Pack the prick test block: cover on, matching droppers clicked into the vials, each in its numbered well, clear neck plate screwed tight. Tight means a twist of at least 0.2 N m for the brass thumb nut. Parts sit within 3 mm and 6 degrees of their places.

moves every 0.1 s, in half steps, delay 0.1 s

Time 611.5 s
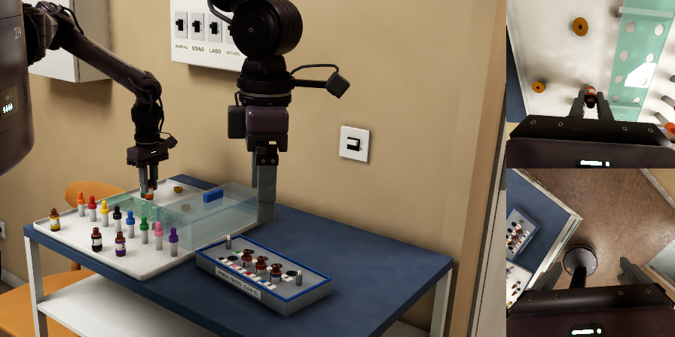C518 R503569423500600500505500400110e446484376 L430641631500600500437500422022e376529597

L542428441
L554440429
L561452423
L564460420
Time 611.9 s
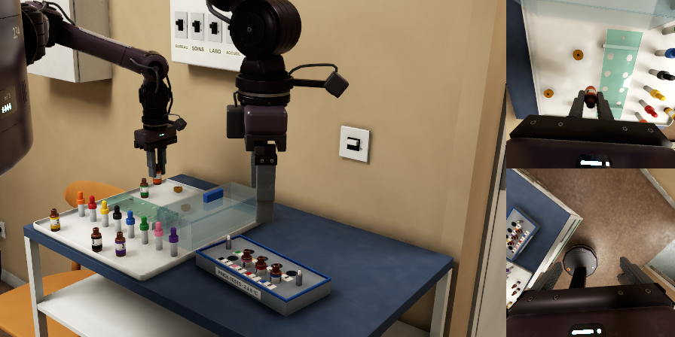C518 R503569422500600500505500400110e446484376 L440627618500600501437501422022e376529597

L564466418
L563472416
L563476416
L565480416
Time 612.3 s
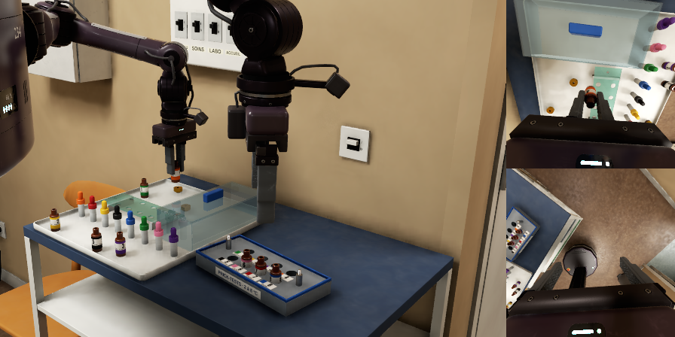C518 R503569423500600500505500400110e446484376 L457620598500600500437500422022e387529598

L565484416
L567486415
L567488415500498500500
L565492414
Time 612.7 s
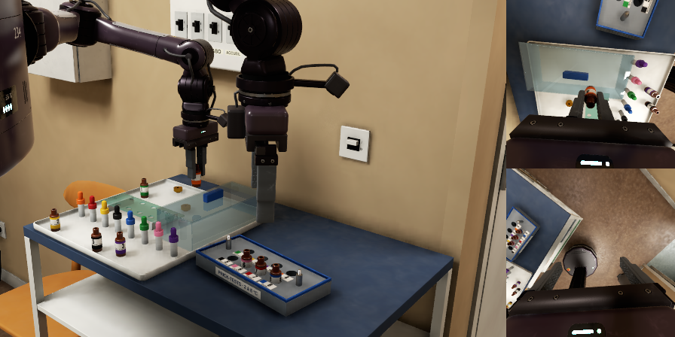C518 R503569422500600500505500400110e446484376 L470617582500600500437500422022e404528596

L565494414e588494474
L565496416e593494467
L567498413500500498500e591490459
Re503500505 L565502414e593480450
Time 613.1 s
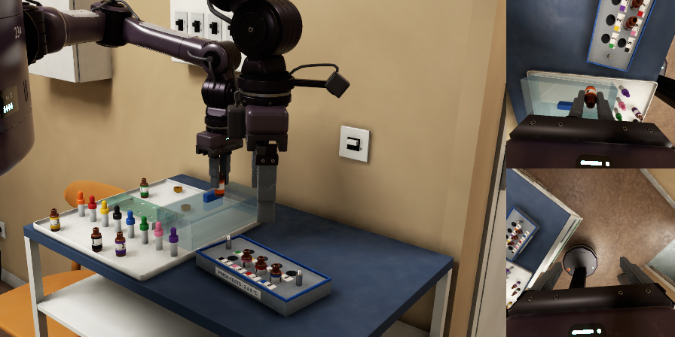C518 R503569422500600500505500400110e446483376 L487617561499600500438500422022e423527590

L567504415e590478443
L565506416e588482433
L565510416e585490424
L566516418e580502417
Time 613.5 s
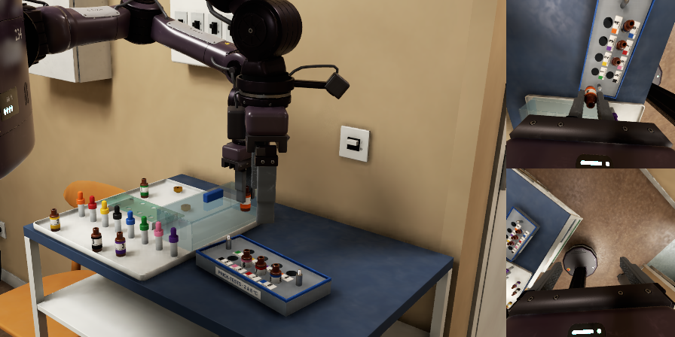C518 R503569422500600500505500400110e445483376 L501618545500600500438500422022e442523576

L562524419
L560528421
L554536429
L544544441
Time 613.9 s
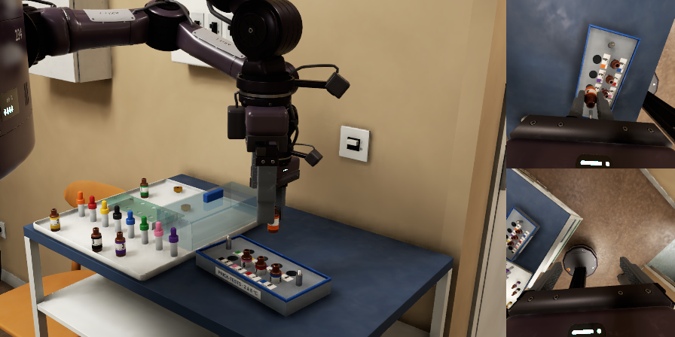C518 R503569422500600500505500400110e445484376 L515625527499600500438500422022e456528557

L530542460
L516534478
L506524490
L500516498
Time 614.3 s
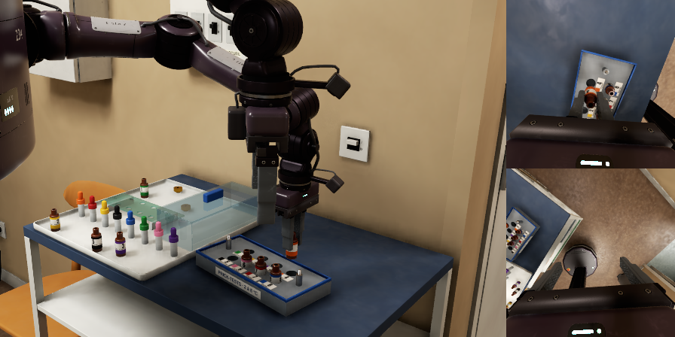C518 R503570422500600500505500400110e445484376 L522633519500600500438500422022e460534547

L498510500
L496508501
L496502501500498500500
hold
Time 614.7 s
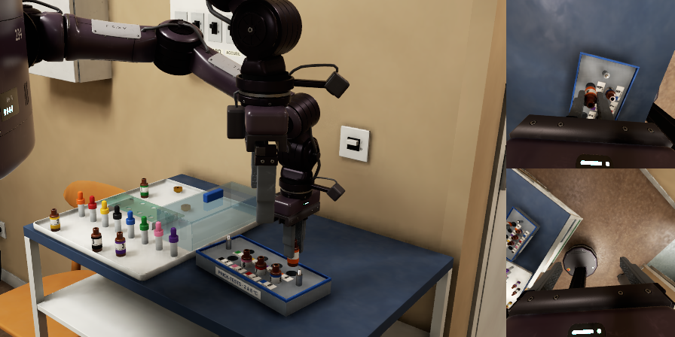C518 R503569422500600500505500400110e445484376 L522636519500600500438500422022e460535547

hold
L496498501
hold
hold
L495500503
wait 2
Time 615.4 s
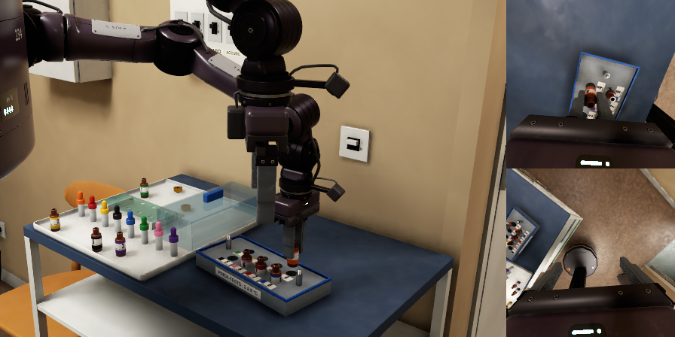C518 R503570422500600500505500400110e445484376 L522636520500600500438500421022e460535547

hold
L496510501
L496522501
L496526501
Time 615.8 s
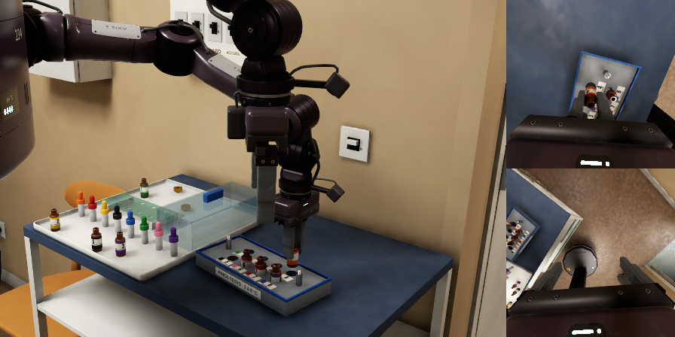C518 R503569422500600500505500400110e445484376 L522638520500600500438500421022e460537546

L496524501
L496522501
L496522499
L496516501
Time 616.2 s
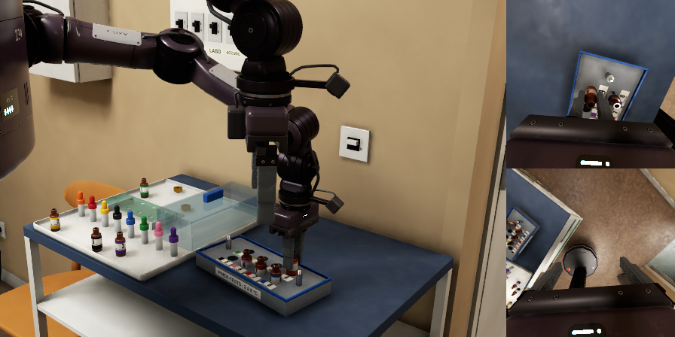C518 R503570422500600500505500400110e445484376 L522644520500600500438500421022e460540544

L496510501
hold
L496500501
hold
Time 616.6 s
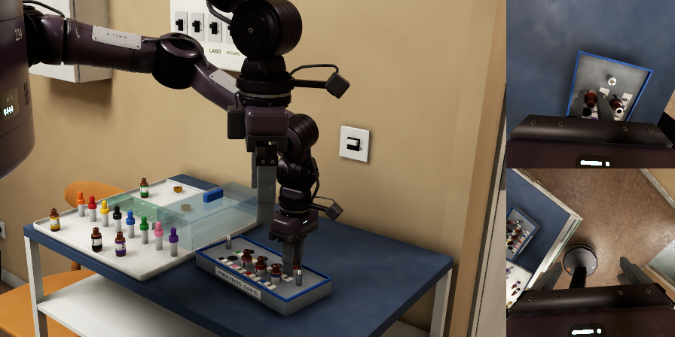C518 R503569422500600500505500400110e445484376 L522646520500600500438500421022e460541544

hold
L496500501500500500511
hold
hold
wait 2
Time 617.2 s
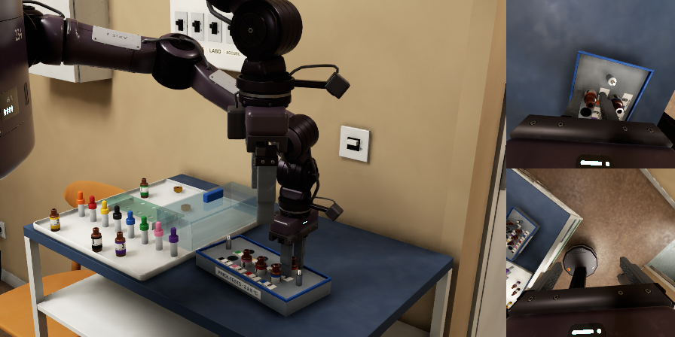C518 R503570422500600500505500400110e445484376 L522646520500600500438500421033e460541543

hold
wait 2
L496478501e501486496
L496458501e501474504
L492446508e500468516
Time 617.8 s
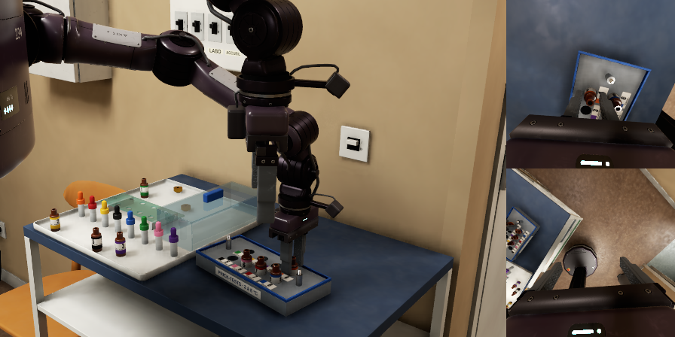C518 R503569422500600500505500400110e445483376 L522642520500600500438500421033e460538545

L482446518
L466450540
L447458565
L436468580
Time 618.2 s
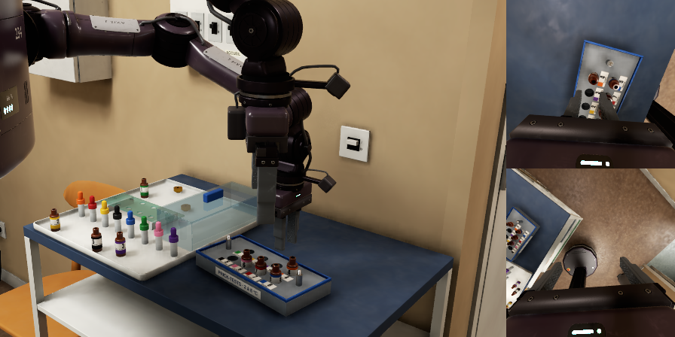C518 R503570422500600500505500400110e445483376 L514630530500600500438501421033e455530559

L430476583500502500500
L430482583e443480574
L432486583
L432488583
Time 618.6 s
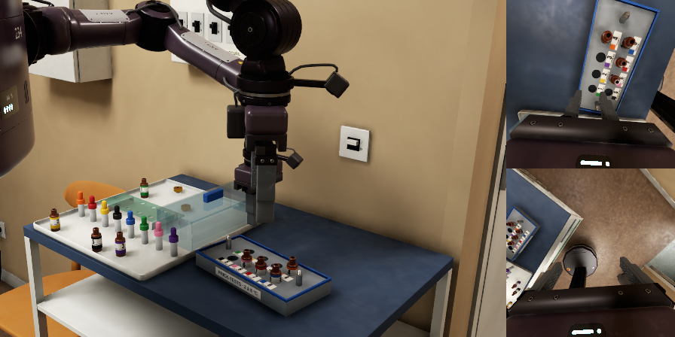C518 R503569422500600500505500400110e445483376 L501627547501600500438501422033e440526578

L430490583
L430490583
L432492583
L432494583
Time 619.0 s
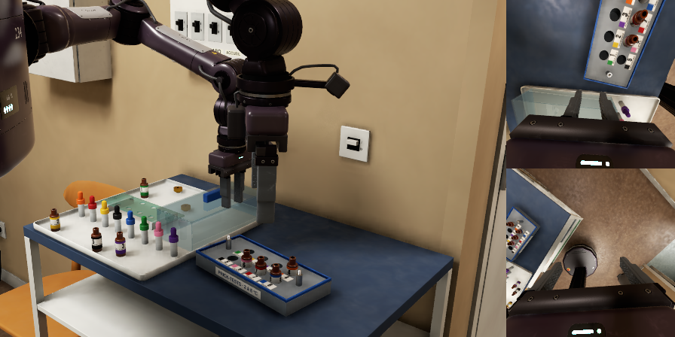C518 R503569422500600500505500400110e445484376 L486625565500600500438500422033e422525590

L430496583
L430496583
L432498583
L432498583
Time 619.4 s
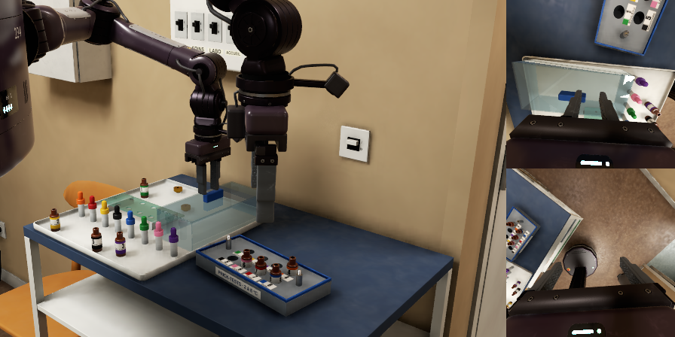C518 R503569423500600500505500400110e445484376 L471625584500600500438500422033e403527596

L430498581
L430500581
L432502583500502500500
L432502583
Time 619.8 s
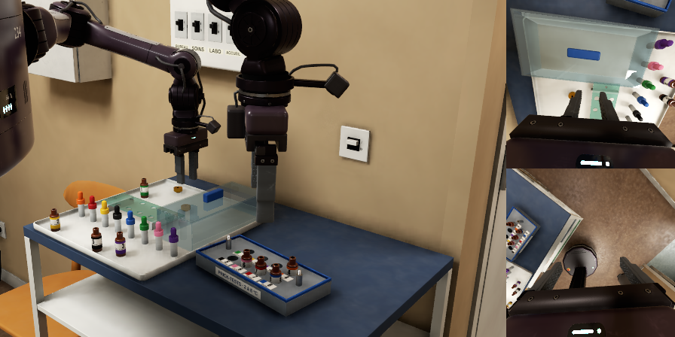C518 R503569422500600500505500400110e445484376 L454625605500600500437500423033e386529598

L432504581
L432506581e462510494
L432508583e468512495
L432510583e479510497
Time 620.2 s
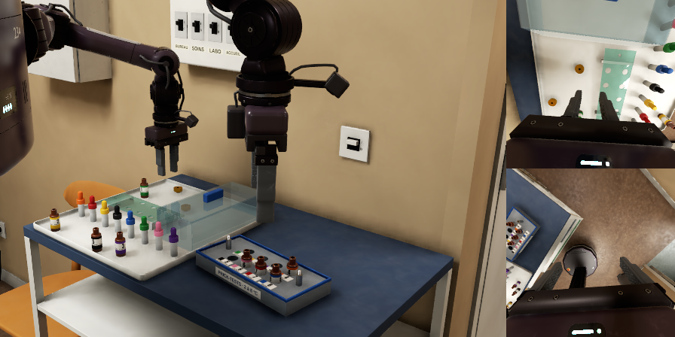C518 R503569422500600500505500400110e446483376 L441627621500600500437500423033e376532597

L432512581
L440514571
L446516563
L461516546
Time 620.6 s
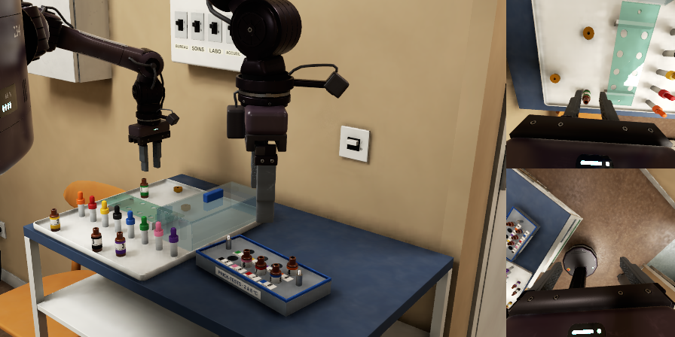C518 R503569423500600500505500400110e446483376 L426631639500600500437500422033e374532596

L474514528
L484512518
L488510509
L494506501
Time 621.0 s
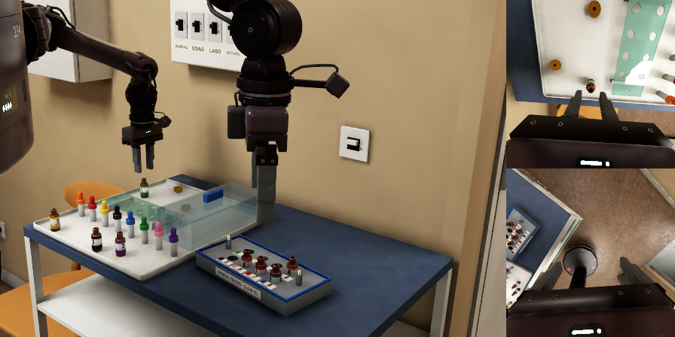C518 R503570422500600500505500400110e446483376 L424634643500600500437500423033e375531596

L498504498
L500502498
hold
hold
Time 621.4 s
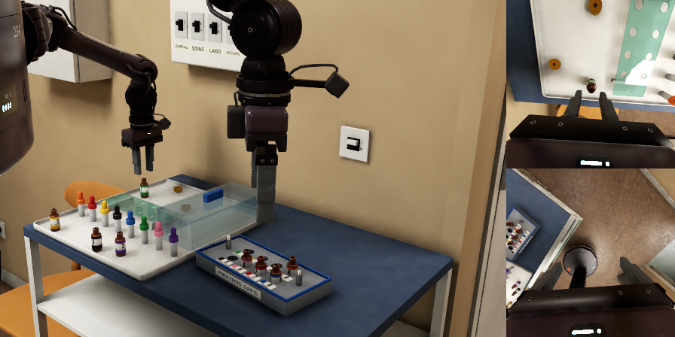C518 R503569422500600500505500400110e446483376 L424635643500600500437500423033e376531597

hold
hold
L497496497
L499496494
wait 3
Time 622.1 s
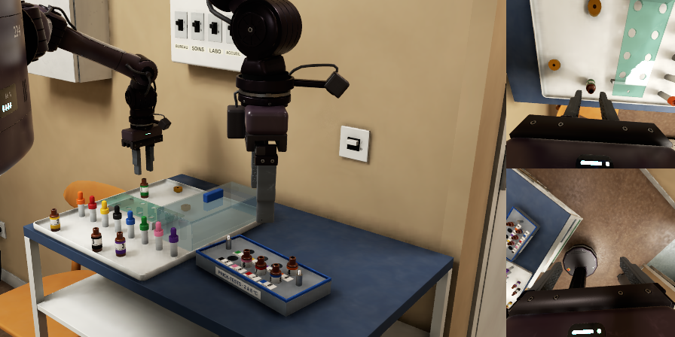C518 R503569422500600500505500400110e446483376 L424635643500600500437500423033e376531596

L500510498
L499524496
L497532497
L497534497
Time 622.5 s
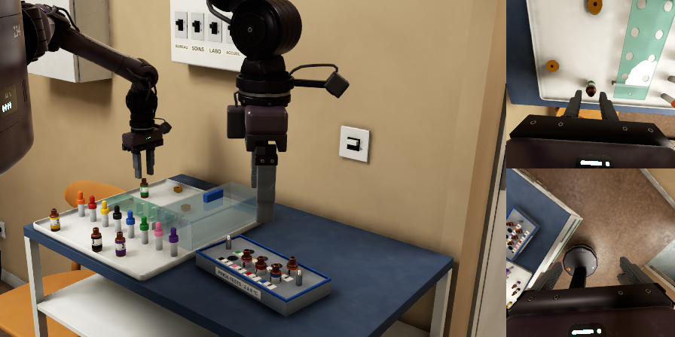C518 R503569422500600500505500400110e446483376 L424641643500600500437500423033e379531597

L497532497
L497528497
L497520497
L500510498
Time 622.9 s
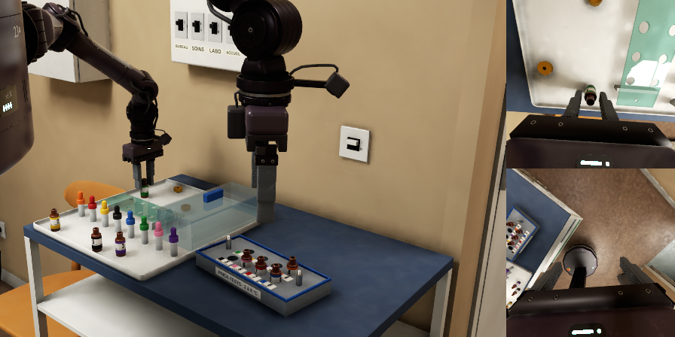C518 R503569422500600500505500400110e446483376 L424647642500600500437500423033e383531597

L498502498
hold
L497498497
L497498497500500500467
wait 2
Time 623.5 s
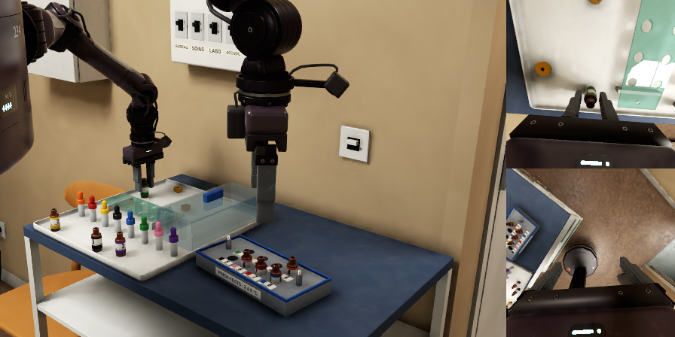C518 R503569422500600500505500400110e446483376 L424647642500600500437500422033e384531598

hold
hold
hold
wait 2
L501478494
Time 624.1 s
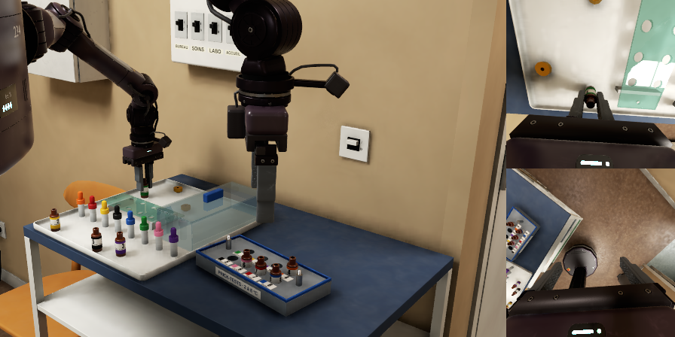C518 R503569422500600500505500400110e446483376 L424647642500600500437500422022e384531598

L506456488
L518438469e469490499
L530428452
L543430437
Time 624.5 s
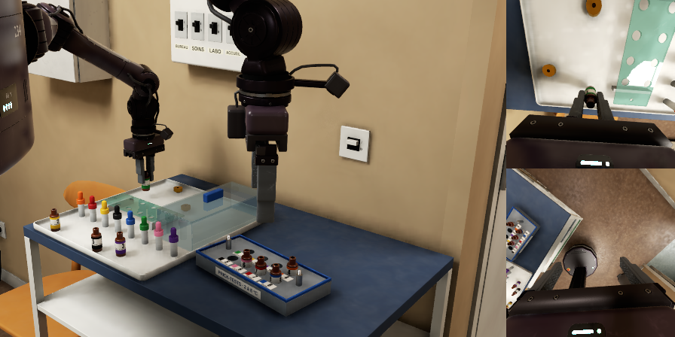C518 R503569423500600500505500400110e446483376 L428635637500600500437500423022e376529597

L553442427
L558454419
L561460417
L563466414
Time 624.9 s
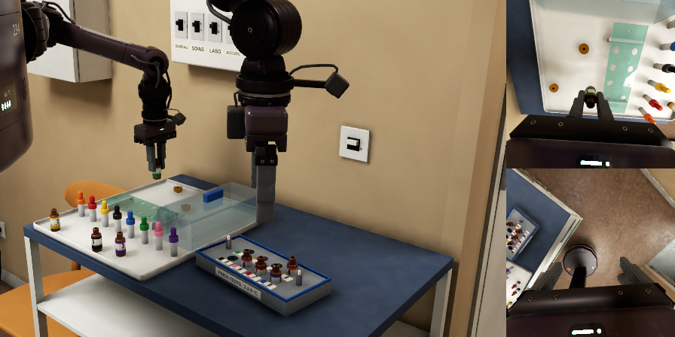C518 R503570422500600500505500400110e446483376 L439625622500600500437500422022e376529596

L562472412
L560478413
L562480412
L564484412
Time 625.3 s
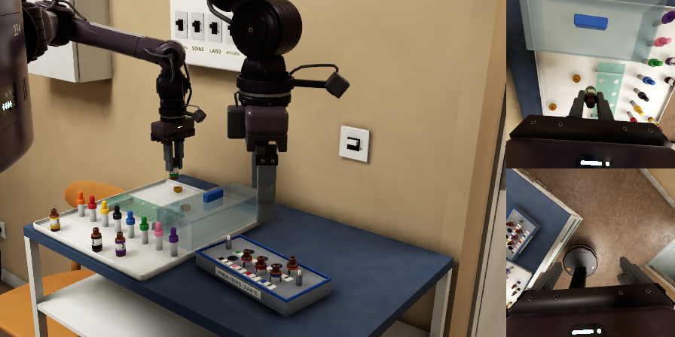C518 R503569422500600500505500400110e446483376 L453620604500600500437500422022e385528598

L564488412
L562492410
L562494410
L562496412500498500500
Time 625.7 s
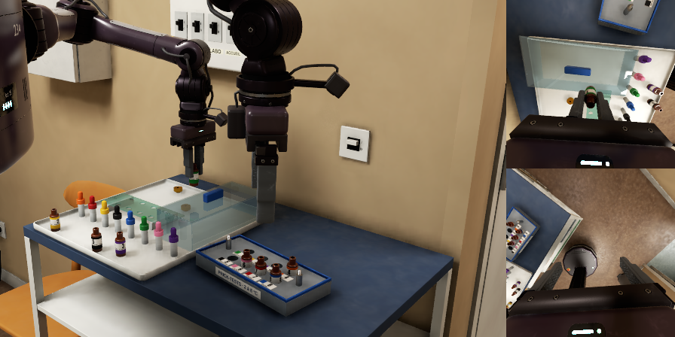C518 R503570422500600500505500400110e446483376 L470618582500600500437500422022e401527597

Re503502505 L562500412e593490477
L562508412e595490468
L564510412
L560520413
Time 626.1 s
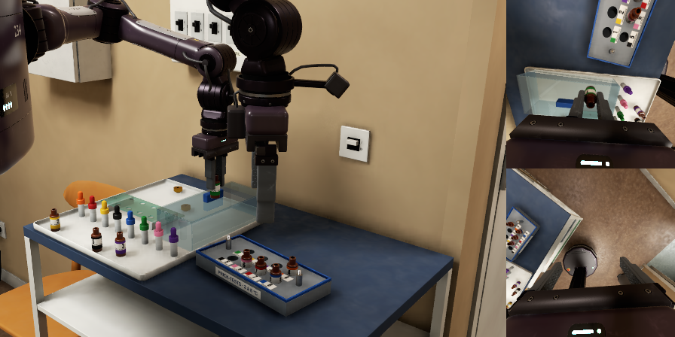C518 R503569422500600500505500400110e446483376 L483619566499600500438500422022e421526591

L559526415
L553536425
L545542437
L529542457
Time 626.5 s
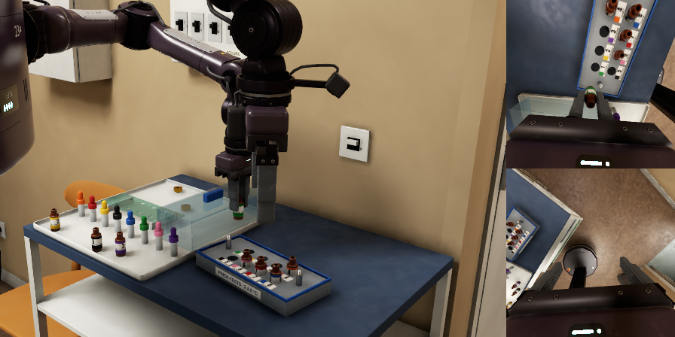C518 R503570422500600500505500400110e445483376 L496627548499600500438500422022e438530580

L515534476
L504524489e520510481
L499518496e513504487
L500510498
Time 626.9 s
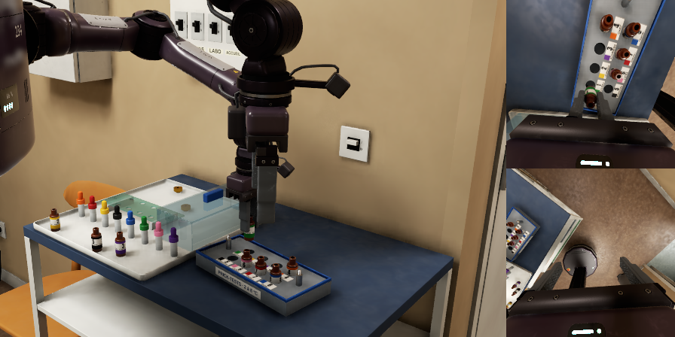C518 R503570422500600500505500400110e445483376 L500634543500600500438500422022e442532576

L498506498
hold
L498500500
hold
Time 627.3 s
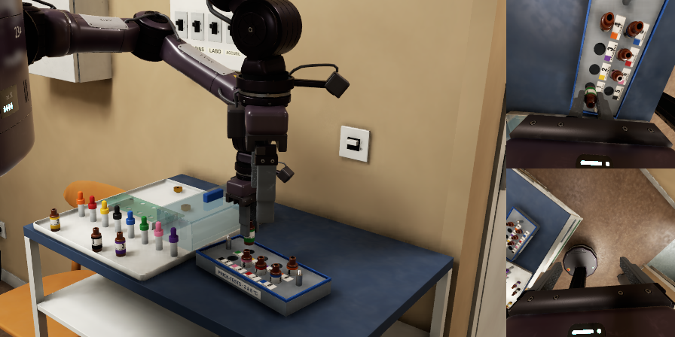C518 R503569422500600500505500400110e445483376 L500636543500600500437500422022e442532576

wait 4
L498498500
hold
hold
hold
L496512499
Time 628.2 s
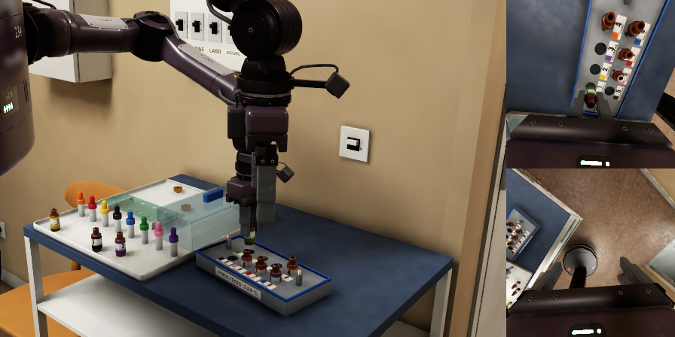C518 R503569422500600500505500400110e445483376 L500636544500600500438500422022e442532576

L496524499
L496526499
L498524498
L498524498
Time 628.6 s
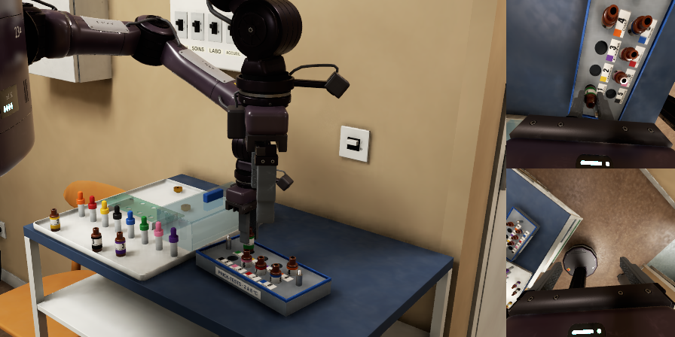C518 R503569422500600500505500400110e445483376 L500641544500600500438500422022e443535575

L498522500
L498516500
L498510498
hold
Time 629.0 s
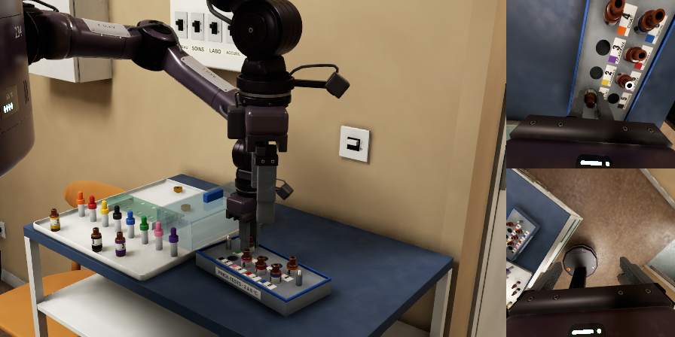C518 R503569422500600500505500400110e445483376 L500646544500600500438500422022e443537574

hold
hold
L498500500500500500511
hold
hold
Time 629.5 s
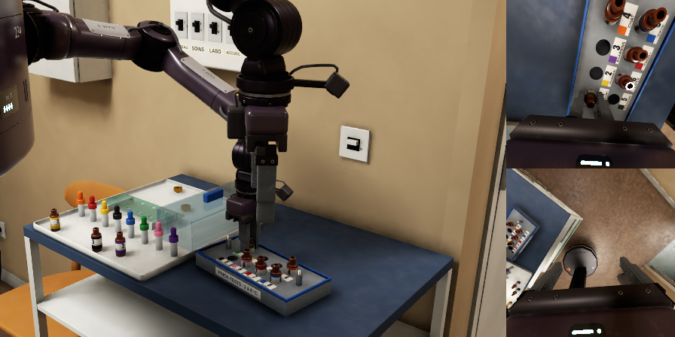C518 R503569422500600500505500400110e445483376 L500646544500600500438500422022e443538574

hold
hold
hold
hold
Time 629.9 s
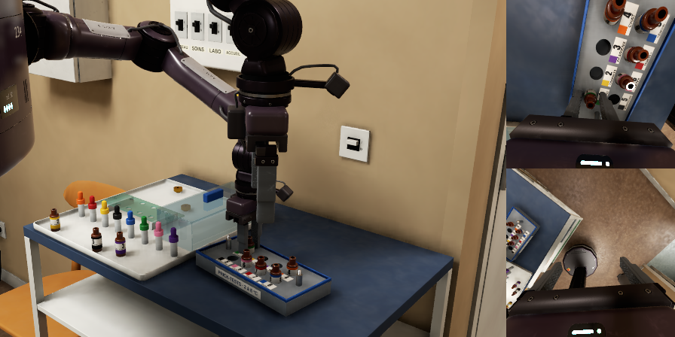C518 R503570422500600500505500400110e445483376 L500646544500600500438500422033e443538574

hold
L496478499
L496460499
L492450502
L483450508
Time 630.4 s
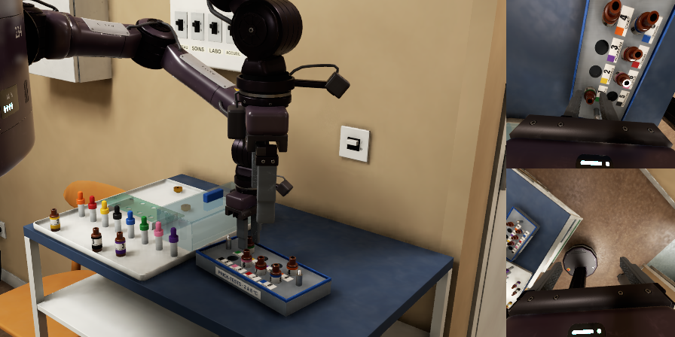C518 R503569422500600500505500400110e445483376 L499641544500600500437500422033e441535576

L458456522e468472532
L430464534
L415472542
L408480545
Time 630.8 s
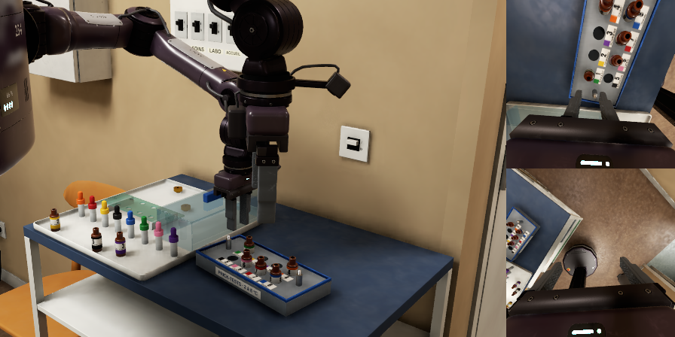C518 R503570422500600500505500400110e446483376 L486631551500600500438500422033e429530586

L406484546
L403488544
L403490542
L402492540
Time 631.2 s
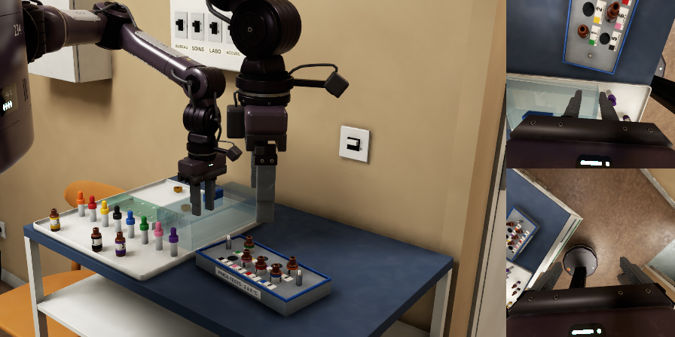C518 R503569423500600500505500400110e446483376 L468629559500600500438500422033e407529596

L402494538
L402496536
L401496534e389502498
L399496533e383504489
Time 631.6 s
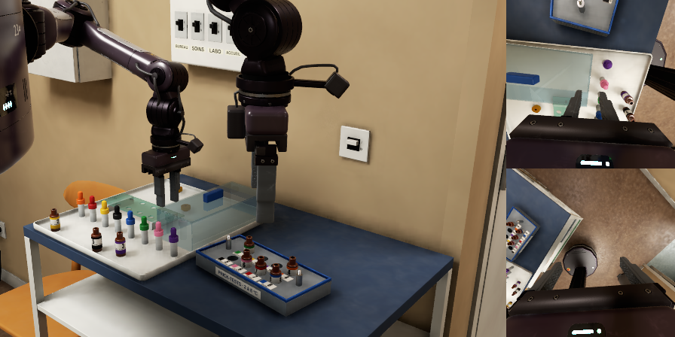C518 R503570422500600500505500400110e446483376 L443627569500600500437500422033e381529597

L398498529e384506477
L399500527
L399502525500502500500
L399502525
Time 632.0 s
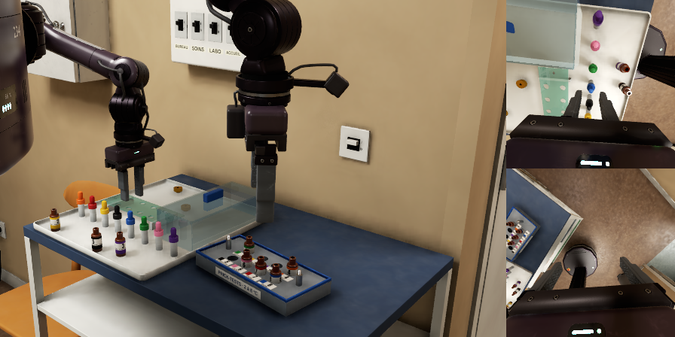C518 R503569422500600500505500400110e446483376 L421628576500600500437500422033e355528590

L397504523e403480440
L396506521e409478430
L396508519e430456436
L397510517e458430448
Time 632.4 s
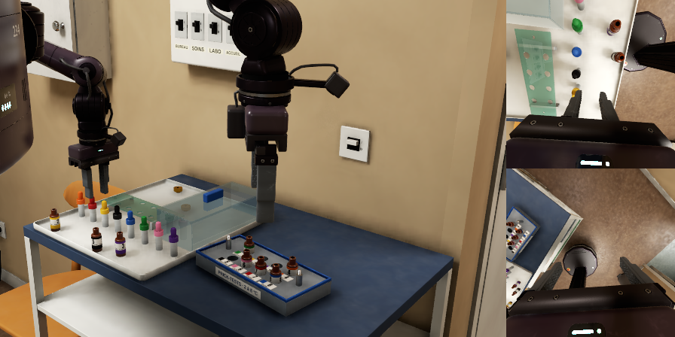C518 R503569422500600500505500400110e446483376 L401629580500600500437500422033e335521575

L409512516e484422467
L423512513e501434479
L443512509e511452493
L461510507e515466503
